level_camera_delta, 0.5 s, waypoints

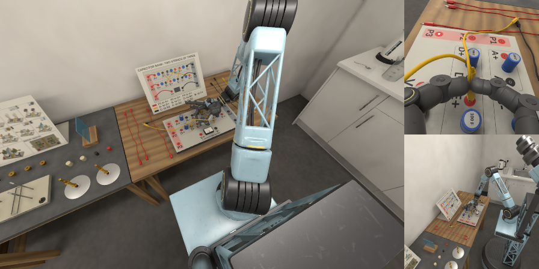R -38 718 596, -79 49 -36, -45 -8 89, 0, tips 0 -15 157, 30 126 155, 0 7 161, -30 126 156. Base. Camera 790, 0 83 56, 100 0 0

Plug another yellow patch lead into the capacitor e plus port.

R502518507500501499501t500509496i500500500m500487492r500505495 B500500500
